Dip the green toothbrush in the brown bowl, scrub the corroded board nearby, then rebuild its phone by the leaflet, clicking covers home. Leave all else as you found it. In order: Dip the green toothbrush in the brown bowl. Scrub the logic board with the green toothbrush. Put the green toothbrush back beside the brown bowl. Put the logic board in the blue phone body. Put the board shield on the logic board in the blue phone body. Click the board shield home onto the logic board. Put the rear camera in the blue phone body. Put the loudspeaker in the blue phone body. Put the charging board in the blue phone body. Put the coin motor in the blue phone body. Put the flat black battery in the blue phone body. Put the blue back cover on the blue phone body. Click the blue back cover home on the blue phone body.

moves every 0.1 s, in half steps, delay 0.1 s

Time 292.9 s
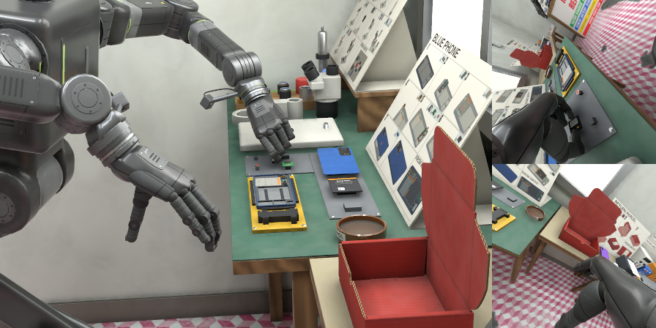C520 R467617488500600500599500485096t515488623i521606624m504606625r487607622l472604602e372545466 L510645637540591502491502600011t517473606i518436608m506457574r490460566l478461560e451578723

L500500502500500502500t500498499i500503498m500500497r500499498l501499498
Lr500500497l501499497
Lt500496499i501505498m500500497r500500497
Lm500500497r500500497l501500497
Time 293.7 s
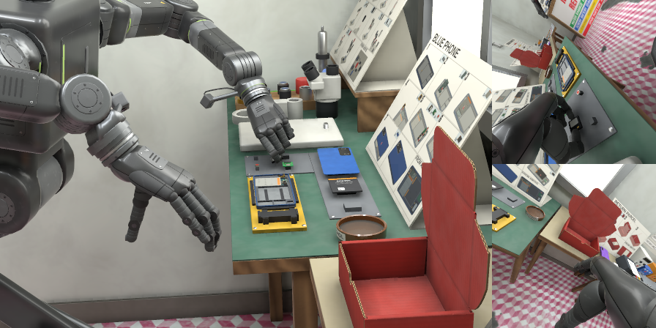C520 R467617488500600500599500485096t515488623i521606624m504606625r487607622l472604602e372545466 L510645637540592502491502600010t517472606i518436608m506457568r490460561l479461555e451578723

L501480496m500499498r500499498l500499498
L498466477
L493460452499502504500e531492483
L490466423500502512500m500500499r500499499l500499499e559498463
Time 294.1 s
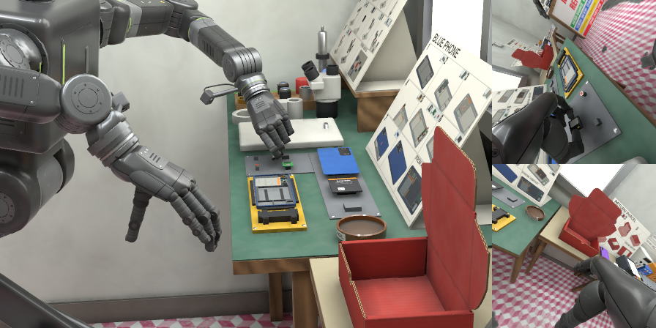C520 R467617488500600500599500485096t515488623i521606624m504606625r487607622l472604602e372545466 L510642636539592502491502600011t517472607i518436608m506456566r490459558l478460553e451577723

L489480403501504520500e580504442
L489492391500504524500
L490496389498502524500
L488496389498502522500
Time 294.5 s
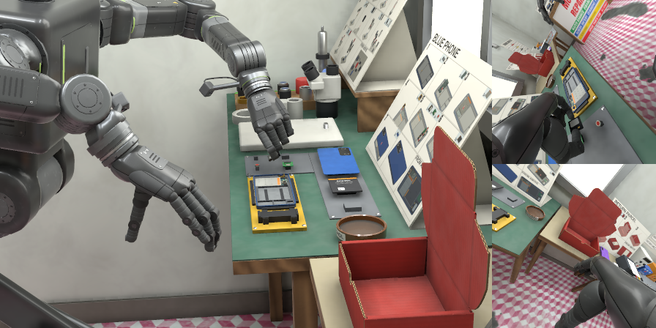C520 R467617488500600500599500485096t515488623i521606624m504606625r487607622l472604602e372545466 L507637619529596501493501600011t517472607i518436608m506456565r490459557l478459552e465578713

L485496390498502522500
L487496391499504520500e566508405
L487498393499504520500e558506402
L487502393500504522500
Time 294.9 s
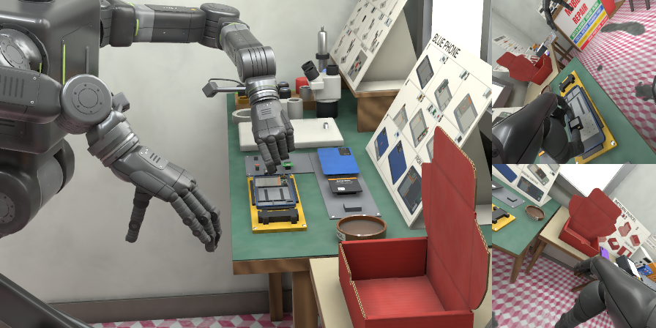C520 R467617488500600500599500485096t515488623i521606624m504606625r487607622l472604602e372545466 L504637597514599500494501600011t517472607i518436608m506456565r490459557l478459552e479581696

L486506397498502522500
L489518415499502516500
L491530440
L495528471
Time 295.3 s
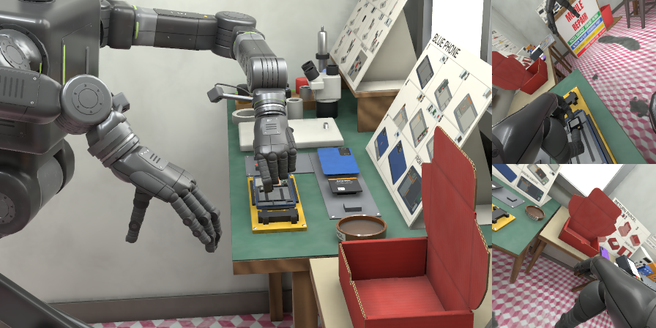C520 R467617488500600500599500485096t515488623i521606624m504606625r487607622l472604602e372545466 L502639577500600500496500600011t517472607i518436608m506456565r490459557l478459552e487584677

L497516491
L500504500
hold
hold
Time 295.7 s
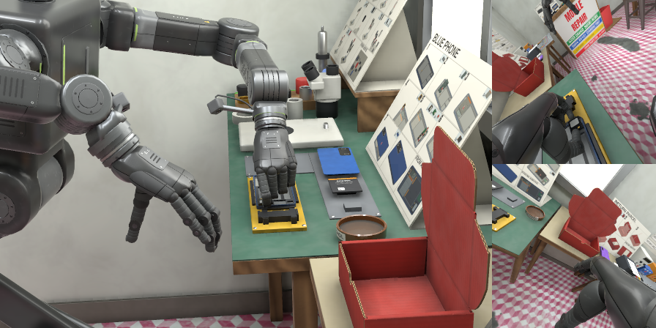C520 R467617488500600500599500485096t515488623i521606624m504606625r487607622l472604602e372545466 L501643573500600500497500600011t517472607i518436608m506456565r490459557l478459552e488586673

hold
hold
hold
hold
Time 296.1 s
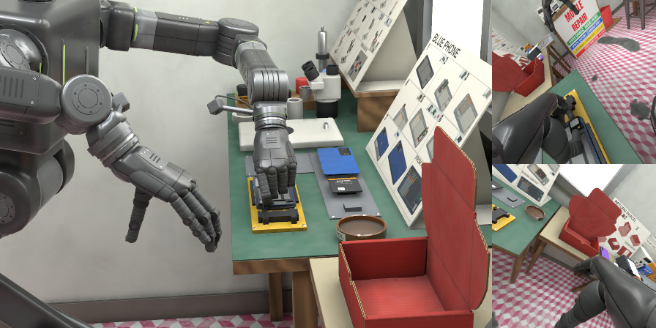C520 R467617488500600500599500485096t515488623i521606624m504606625r487607622l472604602e372545466 L501643573500600500497500600011t517472607i518436608m506456565r490459557l478459552e488586673

L501500506500500512500
L503500509500502522500
L501502506499502520500
L500502502498502510500
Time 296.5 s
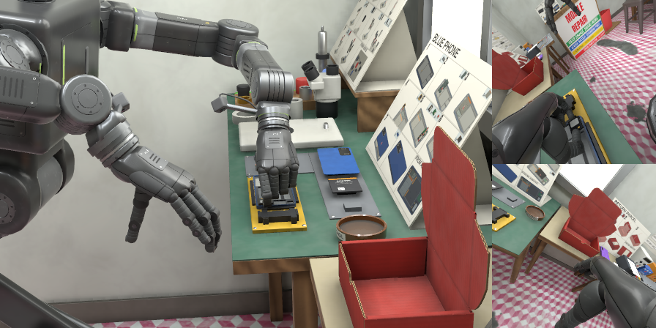C520 R467617488500600500599500485096t515488623i521606624m504606625r487607622l472604602e372545466 L501643574493600500497500600011t517472607i518436608m506456565r490459557l478459552e488587673

hold
hold
hold
hold
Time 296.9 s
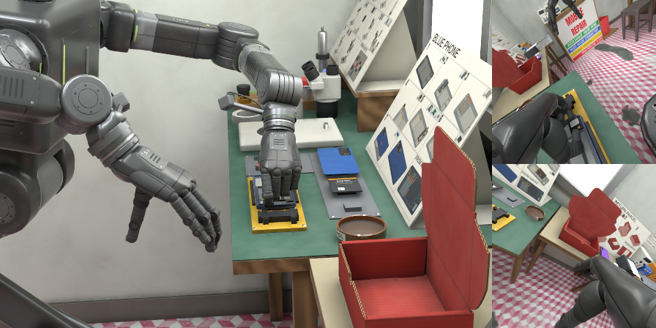C520 R467617488500600500599500485096t515488623i521606624m504606625r487607622l472604602e372545466 L501644574489599499498501600011t517472607i518436608m506456565r490459557l478459552e488588673

hold
hold
hold
Lt500498499i500503499
